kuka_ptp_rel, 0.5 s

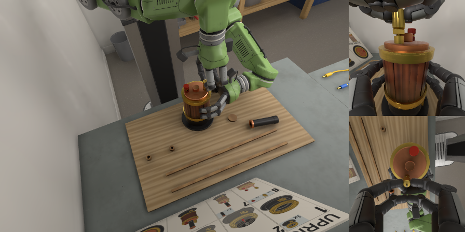R joints -30 4 76 29 53 -139 -91, 505 42 185, 0 0 -100, -99 12 0, 10, tips 18 -13 131, 18 14 130, -18 6 130, -18 -6 130. L joints 7 3 41 21 124 -118 14, 490 -1 100, 0 -100 -4, -100 0 0, 79, tips 18 45 146, 18 -50 147, -18 -50 146, -18 45 146. Torso joints 801. Base. Camera 880 -155 620, -58 10 -81, 35 93 -13

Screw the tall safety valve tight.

R: PTP_REL {A1 2.05, A2 2.31, A3 5.55, A4 -12.59, A5 -5.19, A6 7.68, A7 54.96}
R: GRIP(0.0)
R: SET_index({index_x 0.0, index_y -1.3, index_z -0.1})
L: PTP_REL {A1 0.00, A2 0.27, A3 -0.35, A4 -0.14, A5 -0.04, A6 0.03, A7 -0.24}
L: GRIP(64.1)
SET_torso({t1 1.2})
